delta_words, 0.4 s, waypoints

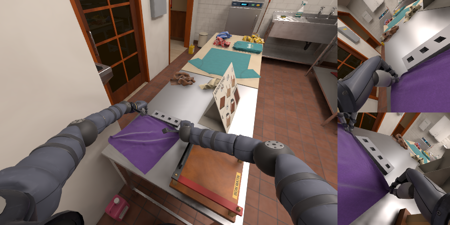R 85 669 498, 3 99 17, 13 -17 98, 0, tips 13 43 125, 20 51 126, 6 45 63, -10 43 56, -22 42 51. L -160 673 672, 11 97 21, -45 24 -86, 0, tips 16 -39 126, 19 -51 126, 6 -45 63, -10 -43 56, -22 -42 50. Base. Head 14 45. Camera 693, 0 71 71, 100 0 0

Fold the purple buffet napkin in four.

R up 9 near 1 open 1t503513495i499486494m500500500r500500500l501500500 L left 2 up 10 near 2 tipaway 0t501482494i501515494m500500500r500499500l500500500 B500500500
